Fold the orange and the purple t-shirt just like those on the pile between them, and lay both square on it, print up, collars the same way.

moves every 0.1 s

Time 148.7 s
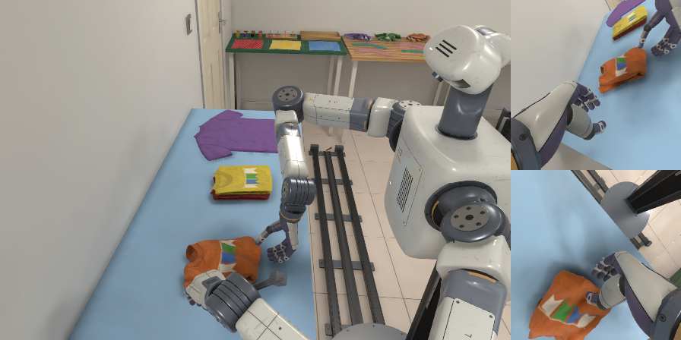C534 R507692439425567498567575502036t515522624i521572625m504572625r487573621l473575610e525615512 L478673374493599512547514413033t514477624i521429625m504429625r487428622l472427609e553634294

R501491502500509494500
R501491503500509494500t500499500i500501500m500501500r500501500
R501491503500509494500e499492500
R500491503499510494500
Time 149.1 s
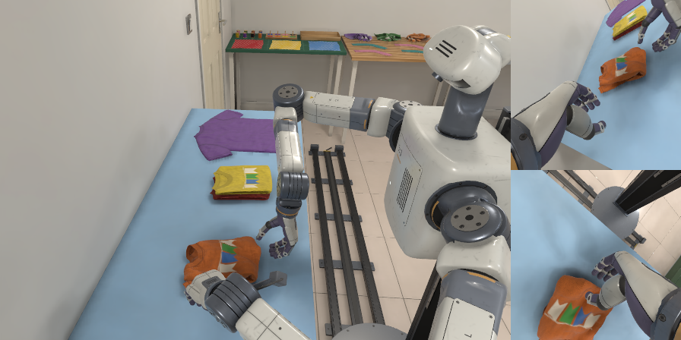C534 R508688440432573507572569493037t515521624i521573625m504573625r487574621l473575610e525613512 L478673374493599512547514413033t514477624i521429625m504429625r487428622l472427609e553634294

R500491503499511495500
R499491504499511495500l500501500
R500492504499511494500
R499492505499512494500
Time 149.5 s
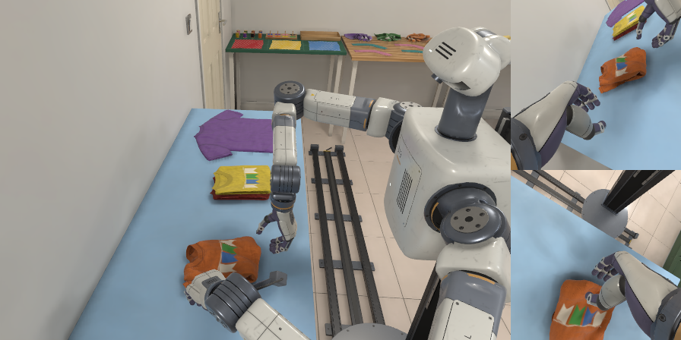C534 R508685442438577514575563482037t515521624i521573625m504573625r487574621l473575610e525612513 L478673374493599512547514413033t514477624i521429625m504429625r487428622l472427609e552635294

R499493505498513494500
R498493506498513494500t500499500i500501500m500501500r500501500
R498493507498514494500
R498492508497514495500
